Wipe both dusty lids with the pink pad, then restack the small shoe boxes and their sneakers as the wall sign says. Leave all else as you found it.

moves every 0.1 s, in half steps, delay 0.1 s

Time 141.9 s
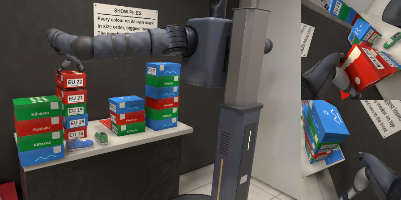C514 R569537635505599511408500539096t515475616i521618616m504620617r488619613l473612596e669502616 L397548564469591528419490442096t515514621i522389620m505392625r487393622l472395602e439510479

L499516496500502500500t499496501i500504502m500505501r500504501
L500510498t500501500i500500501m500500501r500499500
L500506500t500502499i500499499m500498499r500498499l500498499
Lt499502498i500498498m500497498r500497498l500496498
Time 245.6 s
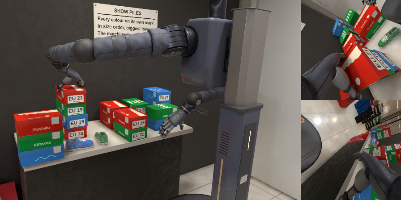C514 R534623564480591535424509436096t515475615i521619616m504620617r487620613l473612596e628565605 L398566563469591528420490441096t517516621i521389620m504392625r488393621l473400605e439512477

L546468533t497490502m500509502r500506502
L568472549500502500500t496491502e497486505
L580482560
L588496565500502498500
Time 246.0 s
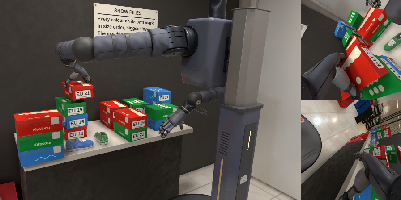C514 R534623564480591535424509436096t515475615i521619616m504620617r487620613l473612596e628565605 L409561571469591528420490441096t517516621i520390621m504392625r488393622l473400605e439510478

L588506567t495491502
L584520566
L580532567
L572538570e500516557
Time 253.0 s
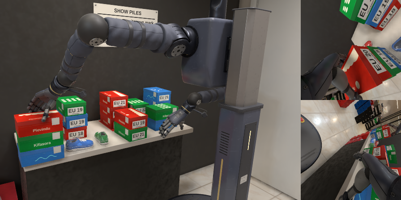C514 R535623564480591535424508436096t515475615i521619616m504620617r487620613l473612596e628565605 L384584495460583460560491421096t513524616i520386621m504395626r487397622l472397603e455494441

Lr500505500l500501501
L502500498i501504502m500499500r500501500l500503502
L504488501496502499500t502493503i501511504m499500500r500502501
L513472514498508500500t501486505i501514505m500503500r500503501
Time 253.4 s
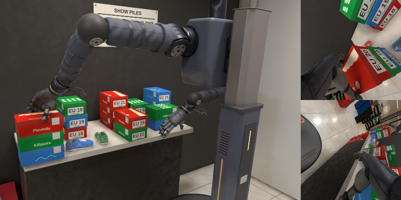C514 R535623564480591535424509436096t515475615i521619616m504620617r487620613l473612596e628565605 L384583495460583460560490421096t514524617i520388621m504397625r487398621l472400604e455494441

L525454531498516500500t499481506i501514504m500505500r500504501
L540442551498524500500i500509503m500505501
L551440565500530500500t496486504m500506501r500505501
L556446570500534500500t495487503m500507501
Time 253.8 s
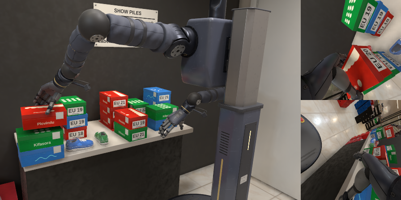C514 R534623564480591535424509436096t515475615i521619616m504620617r487620613l473612596e628565605 L391573504455582465548490413096t517519620i521392623m504397625r487398621l472402606e457489438

L554450572500534500500i500511504e505498495
L555456574500534500500
L557460576502534500500
L558466578502534500500
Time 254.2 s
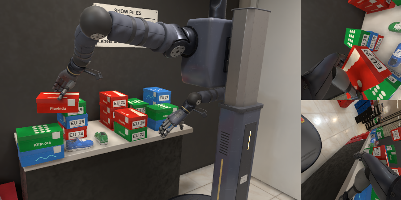C514 R534623564480591535424509436096t515475615i521619616m504620617r487620613l473612596e628565605 L404562523446582480520490403096t515519620i521390623m504398626r487399622l472402606e457490438

L554472580500532500500t496487503m501505501r501505501
L553482583500532500500
L551490587500532500500
L548496588500532500500
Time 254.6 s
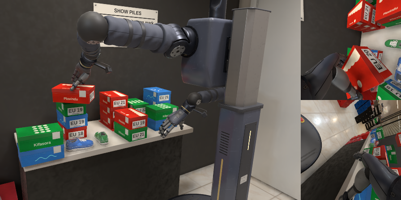C514 R534623564480591535424509436096t515475615i521619616m504620617r487620613l473612596e628565605 L415558540443582493498490401096t514520620i521391623m505398626r488399622l472402606e452497444

L546500588500532500500
L546502588500534500500t496488502
L546502590502534500500
L544500591502534500500
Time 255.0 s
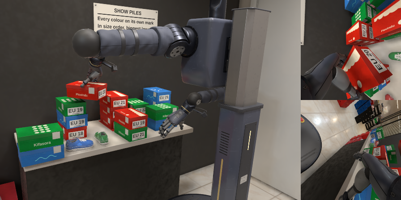C514 R534623564480591535424509436096t515475615i521619616m504620617r487620613l473612596e628565605 L426558563444582509470490405096t513520619i521391623m505398626r488399622l472402606e445510457

L542500591500534500500e478544576
L542500591500534500500
L544502591500534500500t498488503i498511503
L544504589500534500500
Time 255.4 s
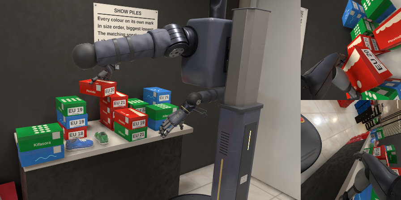C514 R534623564480591535424509436096t515475615i521619616m504620617r487620613l473612596e628565605 L436559584448582523446489417096t514520619i521392623m505398626r488399622l472402606e441519475

L542504589502536500500
L539506588502536500500i500507503m500506501
L538510584500532500500
L530514565500524500500
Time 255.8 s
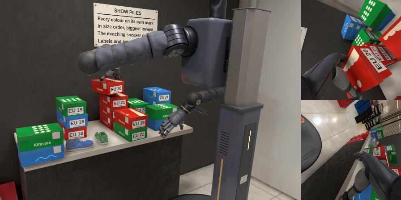C514 R534623564480591535424509436096t515475615i521619616m504620617r487620613l473612596e628565605 L445561604457583536426490434096t514519620i520391623m505397626r488398622l472402606e441526495

L519516541502516500500
L510510516502508500500t496490502m500507500
hold
L500498498
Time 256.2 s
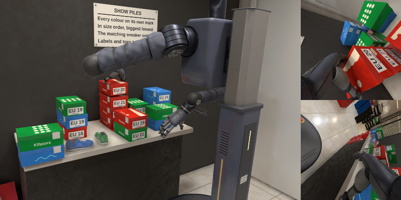C514 R534623564480591535424509436096t515475615i521619616m504620617r487620613l473612596e628565605 L448563610460582540421490440096t514520619i520391623m505397626r488398622l472402606e442528500

hold
L500500500
L502506500
L504512499t497492502i499507502m500505500r500504501
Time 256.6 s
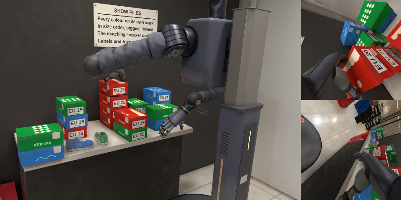C514 R534623564480591535424509436096t515475615i521619616m504620617r487620613l473612596e628565605 L448564610460582540421490439096t514520619i520391623m505398626r488398622l472402606e442528500

L504510499t499498501i500502501m500502500r500501500
L502504500t500501499i500499499m500499500r500499500
L502504498t500502498i500497498m500498500r500498500l500498499
Lt500502498i500498498m500496499r500497500l500497498
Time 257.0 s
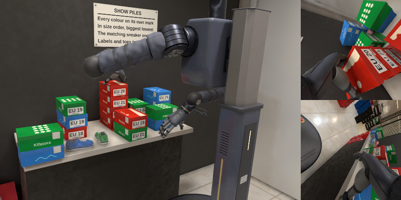C514 R535623564480591535424509436096t515475615i521619616m504620617r487620613l473612596e628565605 L448566610459582540421490439096t514524617i521390622m505396626r488397622l472401605e443529500

L500502498t500502499i500493497m500495499r500495499l500496498
Lt503507495i500489492m500488493r500488494l500489493
Lt504506495i500489492m500488493r500489494l499484489
L500500500500502500500t503502497i501493494r500491495
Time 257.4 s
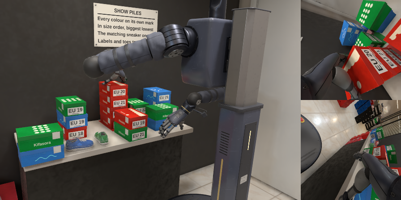C514 R535623564480591535424509436096t515475615i521619616m504620617r487620613l473612596e628565605 L448566610459582540421490439096t516530613i521380616m505385620r488386617l473392599e443529500

Lt500496502i501500499m499496497r500494496
Li500503502l500497497
Lt503498501i500503502l500498498
L500486500t498499499m500499500
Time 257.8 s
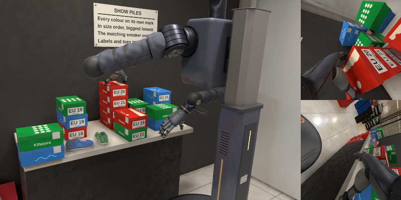C514 R535623564480591535424509436096t515475615i521619616m504620617r487620613l473612596e628565605 L448566610460582540420490440096t517526615i521381616m504381617r488380613l473386595e443529500

L502466498t499499500
L508454490t498499500
L520454477e491474486
L534470460498500498500
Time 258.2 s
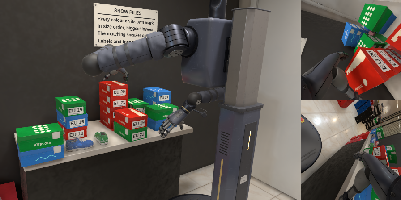C514 R535623564480591535424509436096t515475615i521619616m504620617r487620613l473612596e628565605 L450557607460582540420490440096t515525615i521381616m504380617r488380613l472385594e441525498

L549492440
L556516429
L556532427498500500500
L549550434496500501500
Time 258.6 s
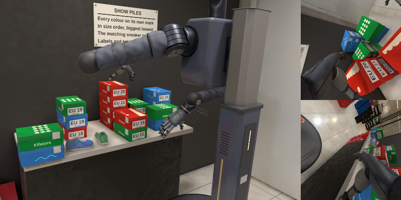C514 R535623564480591535424509436096t515475615i521619616m504620617r487620613l473612596e628565605 L462559592460583539421490440096t515525615i521381616m504380617r488380613l472385594e441524486

L539568445496498501500
L532576448494498499500
L527578447491498496500
L527574443490498492500
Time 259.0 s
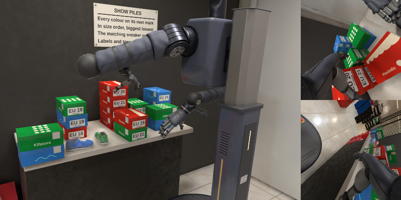C514 R534623564480591535424508436096t515475615i521619616m504620617r487620613l473612596e628565605 L469576580460585535421487440096t515525615i521381616m504380617r488380613l472385594e443527476

L528568439489498488500
L525554446491498488500
L522538459494498489500
L513522475494500493500
